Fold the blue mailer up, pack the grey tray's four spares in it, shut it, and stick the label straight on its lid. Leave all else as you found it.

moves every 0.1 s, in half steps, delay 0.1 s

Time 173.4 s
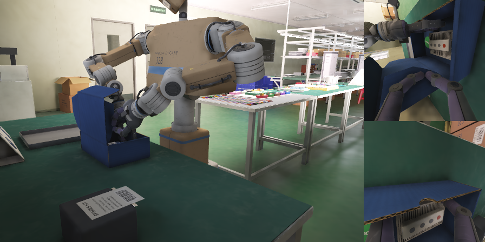C513 R448583496531589465560454435042t500471645i500530647e397508564 L441556464434549556528586458002t500510646i500492646e542501427

L455500491i500495502
Li500499500
Li500502499
Li500503499
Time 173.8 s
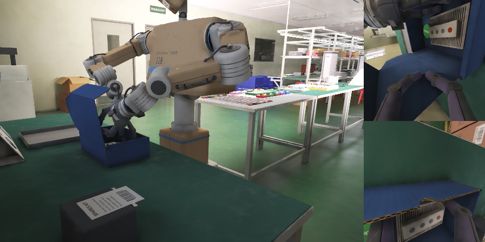C513 R448583496531589465560454434042t500471645i500530647e397508564 L432556463431552551528584454007t500510646i500487648e534502428

Rt500494503i500495500 L506498503500500500500t500507500i500497499
Rt500501502 L537496510506504499500t500522500i500484500
Rt500503501i500495500 L572494515514508496500t500525499e551488490
Rt500503501i500495500 L591492523516508498500t500521499i500487500e569490492
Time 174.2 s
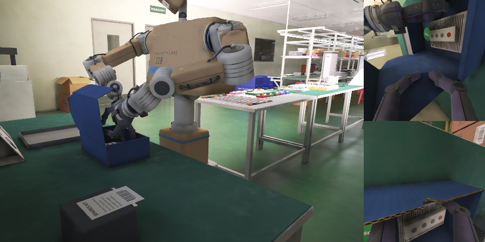C513 R448584496531589466560454434033t500477645i500526647e397508564 L436556464432551553528585455026t500523646i500481647e537502427

Rt500502501i500495500 L590490531512506499500t500504500i500492500
Rt500501502i500495500 L568494542504504498500t500496501i500494500
R502500502t500501502i500495500 L542496545499502494500t500493501i500498500
R500486502t500501502i500495500e496488497 L517498540495502491500i500500499
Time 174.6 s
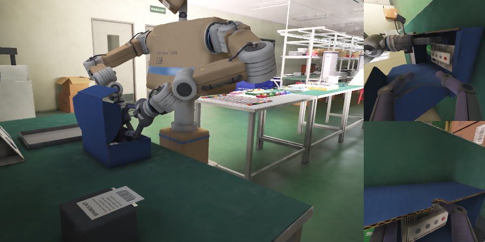C513 R449584496531589465560454435020t500484645i500521647e397509565 L452555471435548558528587460045t500532646i500470647e551501426

R498466502t500502501i500495500 L504498532490502487500i500502500
R485432512t500505500i500495500 L497498527488502487500
R473400525t500505500i500495500 L495500527488502487500
R460390535498502498500i500495500 L493500529490502485500
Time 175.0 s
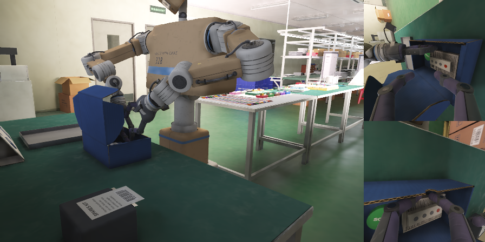C513 R447575497531588465560453435011t500487646i500515647e395505565 L453556476440557556535582454041t500529646i500471647e549499426

R449400542496502497500t500502499i500495498 L493500529488500485500
R422430552485502492500t500508497i500487495 L491500527488500485500
R397458563472502485500t500503499i500496498e452496669 L491500527488500485500
R380478571463502480500t500506498i500492497e471506697 L491500527488502485500
